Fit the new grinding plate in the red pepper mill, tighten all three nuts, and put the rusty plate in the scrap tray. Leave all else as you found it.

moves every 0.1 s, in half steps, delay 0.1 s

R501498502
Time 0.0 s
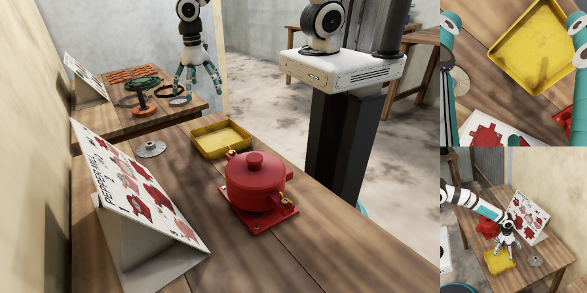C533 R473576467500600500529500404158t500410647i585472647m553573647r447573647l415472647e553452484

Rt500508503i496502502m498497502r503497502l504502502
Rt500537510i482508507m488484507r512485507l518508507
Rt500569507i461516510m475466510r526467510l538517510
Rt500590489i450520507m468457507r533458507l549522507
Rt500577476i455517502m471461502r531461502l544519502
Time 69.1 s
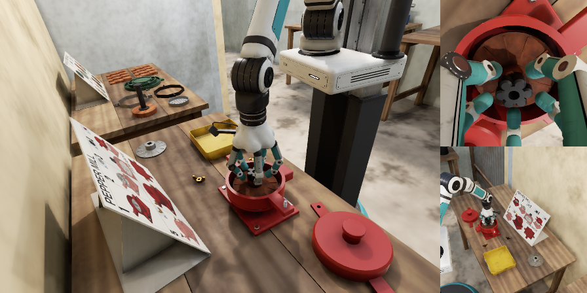C533 R511603376500600500596500527052t500466646i532489646m521527646r480527646l468489646e552471438

R503498501500604500500m499500500
R501498504500604500500
R501496504500604500500
R501498502500604500500
R501498502500604500500
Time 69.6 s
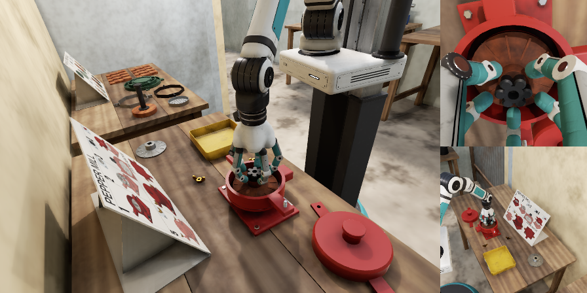C533 R512603376500600500575500434052t500466646i532490647m520527647r480527647l468489647e552470438

R501498502500604500500
R501498502500604500500
R501498504500602500500
R501498504500602500500
R501496502500604500500
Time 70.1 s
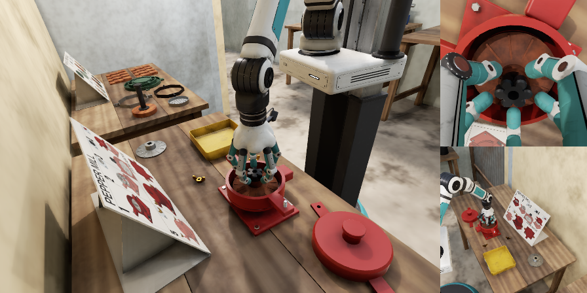C533 R512603376500600500487500401052t500466646i532490647m520528647r480527647l468490647e552471438

R501496502500604500500
R501498502498604501500
R501498502498604501500
R501498504500604500500
R501498504500604500500
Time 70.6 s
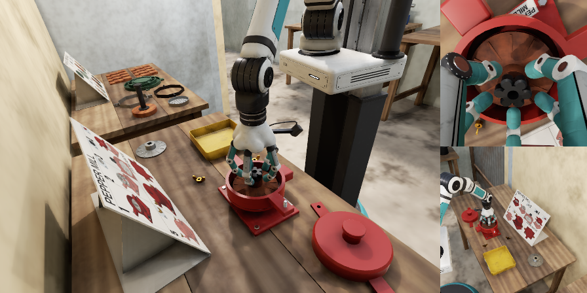C533 R511603376500600500409500457052t500466646i532490647m520528647r480527647l468490647e552471438

R503498501500604500500
R503498501500604500500
R501498502500602500500
R501498504500602500500
R501496504500604500500
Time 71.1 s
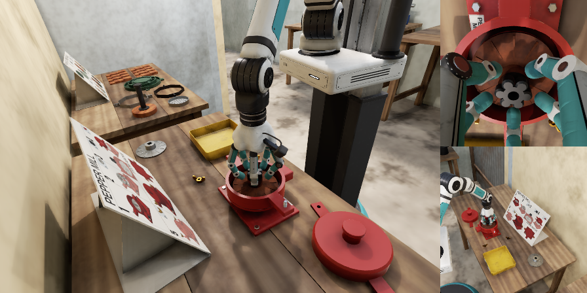C533 R512603376500600500415500552052t500466646i532490647m520528647r480527647l468490647e552471438

R501496502498602501500
R501498502498568501500
R501498504500526500500
hold
hold
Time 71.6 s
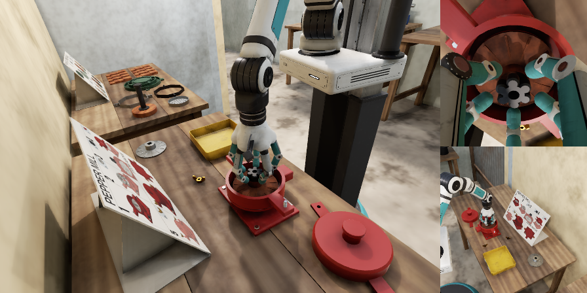C533 R512603376500600500460500592052t500466646i532490647m520528647r480527647l468490647e552470438

Ri499500500l501500500
R503498501500498500500t500504500i495501500m497497500r503496500l504502500
Rt500507500m495494500r505494500l505502500
R501498502500498500500t500509500i495502500m497496500r503496500l505502500
Rt500504500i495502500m497496500r503496500l505501500
R501498502500496500500i497501500m500499500r500499500l503501500
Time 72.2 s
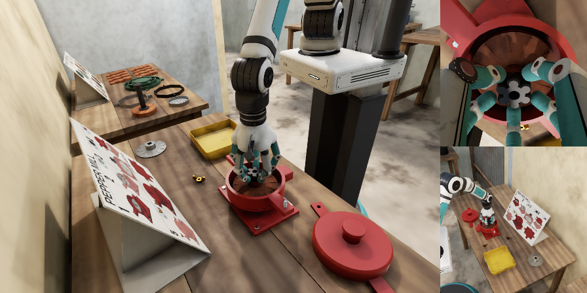C533 R512603376500600500459500591040t500474646i527491647m517524647r483523647l473491647e552471438

R501498502500492500500t500506497i489504495m493490495r508490495l511503495
R501498502498484501500t500516492i477508486m485478486r516479486l524508486
R501498502498450501500t500523486i468510477m479471477r522471476l533511477
R501496502500414500500t500520488i472509481m481474480r520474479l529511480
R501494502500398500500t500515492i481509488m484480486r516479485l523509486
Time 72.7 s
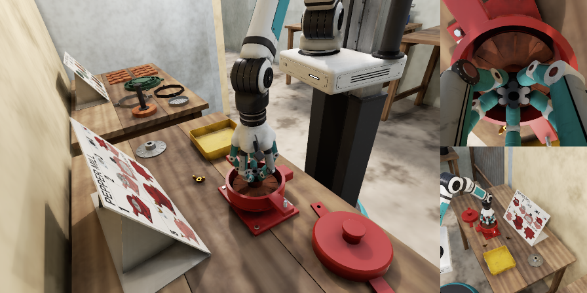C533 R512604376500600500435500576034t500477645i520491644m516520646r484521646l476491645e552471438

R503494501498396501500t500518489i477512484m481476481r519474480l528511481
R503494501498396501500t500522486i471514478m477472475r522470474l534512475
R501494502500396500500i471514478m477471475r522469474
R501494502500396500500t500522486i471515478l534513475
R501494502500396500500
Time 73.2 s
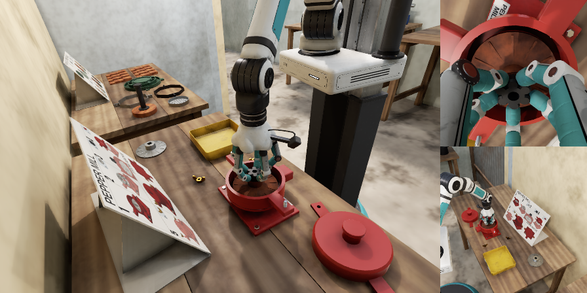C533 R512604376500600500401500487033t500477644i520491644m515520645r484521646l477491645e552471438

R501494502499396498500
R501494502499396498500i473515479m477472475l533514475
R501494502500396500500
R501494502500396500500
R501494502500396500500
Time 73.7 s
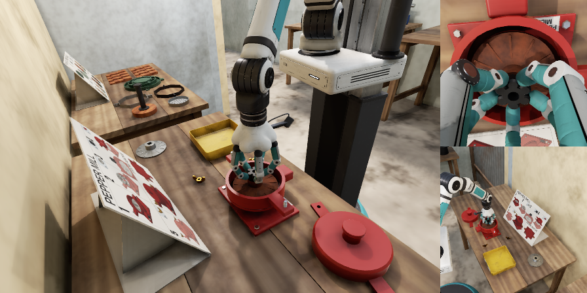C533 R512604376500600500457500410033t500478644i520491644m515520645r484521646l477491645e552471438

R501494502500396500500
R501494502500396500500t500522487i473516479m476472474r523469473
R501494502500396500500
R501494502500396500500
R501494502500396500500
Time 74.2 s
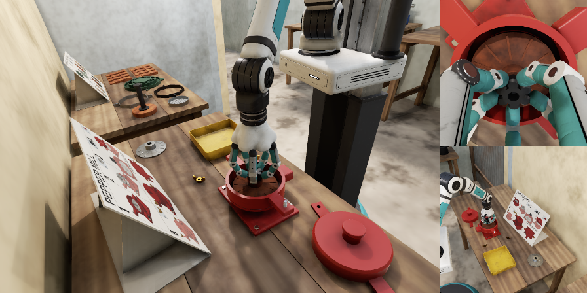C533 R512604376500600500552500415033t500478644i520491644m515520645r484521646l477491645e552470438

R503494501500396500500t500521487i474516480l533515475
R503494501500396500500
R503494501500396500500
R503494501501396502500
R503494501501396502500
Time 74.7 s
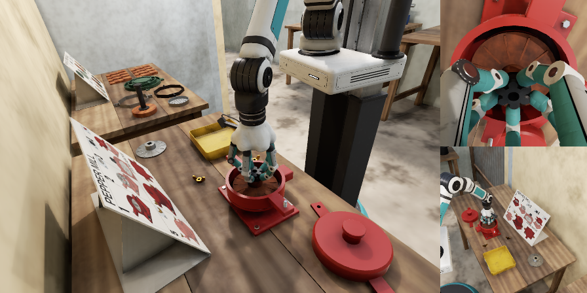C533 R511603376501600500600499497033t500478644i520491644m515521645r484521646l477491645e552470439

R503494501500396500500i475517480
R503494501500400500500
R503494501500432500500
R503494501500472500500
Rt500520488i475517481m475471473r522468473l532515475
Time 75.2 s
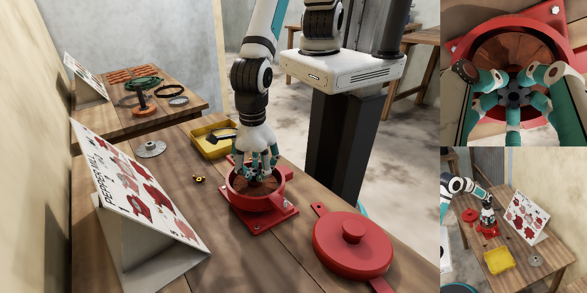C533 R511603376501600500572499570033t500478644i520492644m515521645r484521646l477491645e552471438

hold
Rt500517490i478515484m478474478r519472478l529513480
Rt500508496i490506495m490488493r509487493l513506493
R503494501499504503500t500499500i500500501m500500501r501500500l501500500
Ri501500500m500501500r500501500l499500500
Rm500500499
R501498504500504500500t500500499i500501499m499500499r499500500
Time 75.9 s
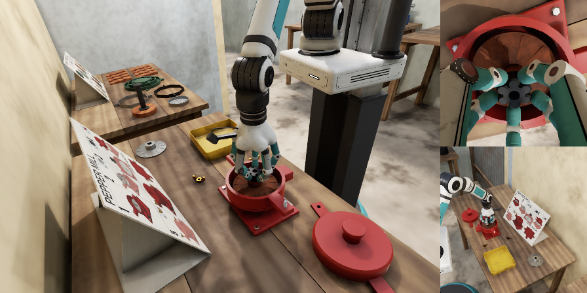C533 R511603376500600500572500570038t500475645i523490646m517523647r483523647l475491646e552470438

Rt500498500i501500499m500501499r499500500l498499500
R503498503500506500500t500494500i506499499m502503499r497503499l494498500
R503498503500512500500t500492501i509499500m502505499r497504499l493498500
R501498504500544500500t500494501i510499501m502504500r498504500l495499500
R501498504500582500500t500497502i505500502m501502501l497500501
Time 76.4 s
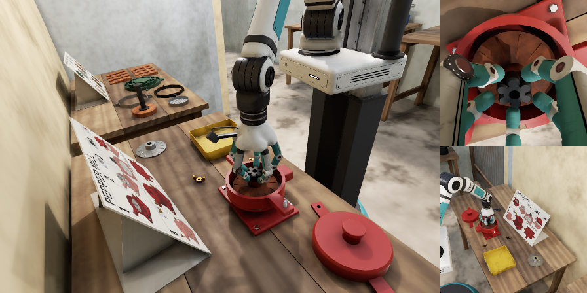C533 R512603376500600500578500562048t500469645i529489645m519526645r480526646l470489646e552470438

R501498502500600500500t500498501
R501498502500602500500t500499501
R501498502500604500500
R501496502500604500500
R501496504500604500500
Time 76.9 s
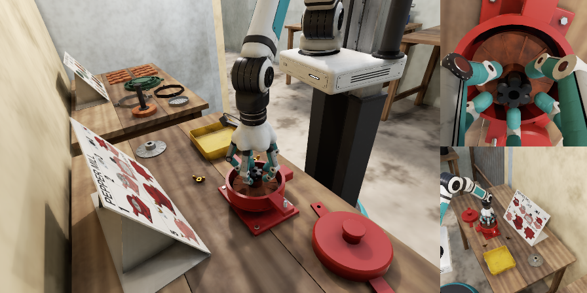C533 R512603376500600500596500472051t500466647i532489646m520527646r480527646l468489647e552470438

R501498504498604501500
R501498502498604501500
R501498502500604500500
R501498502500602500500
R503498501500602500500
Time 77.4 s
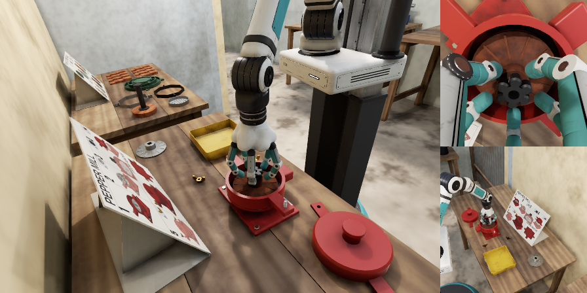C533 R511603376500600500529500404051t500466647i532489646m520527646r480527646l468489647e552470439

R503498503500604500500
R501498504500604500500
R501496502500604500500
R501496502500604500500
R501498502498604501500
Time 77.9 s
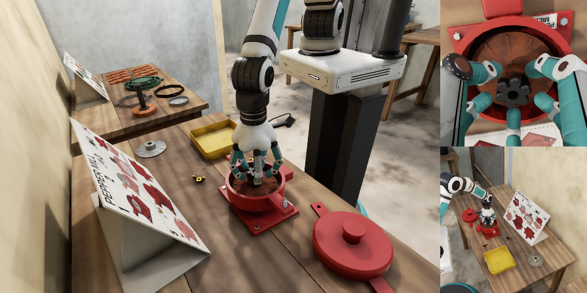C533 R512603376500600501436500423051t500466647i532489646m520527646r480527646l468489647e552470438

R501498502498604501500
R501498504500604500500
R501498504500604500500
R501498502500602500500
R501498502500602500500
